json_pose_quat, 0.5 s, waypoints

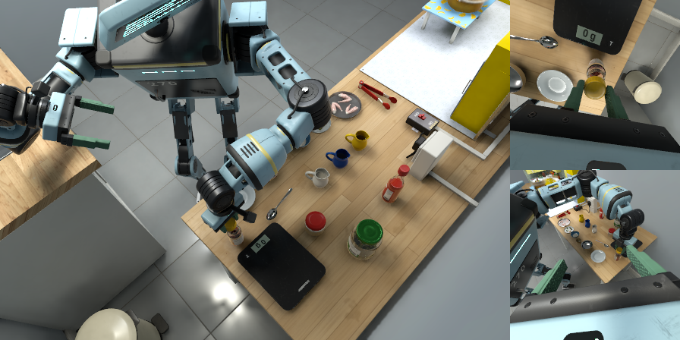R 442 -69 1224, -9 86 -51, 96 21 17, 110. L 564 182 921, -1 1 -100, 76 -64 -1, 38. Camera 937 337 1877, -49 -8 -87, -2 100 -8
{"right": {"position": [0.442, -0.069, 1.224], "rotation": [0.335, -0.511, -0.701, -0.368], "gripper": 0.110}, "left": {"position": [0.564, 0.182, 0.921], "rotation": [0.006, -0.907, -0.421, 0.000], "gripper": 0.038}}

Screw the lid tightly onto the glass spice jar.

{"left": {"position": [0.570, 0.188, 0.914], "gripper": 0.028}}
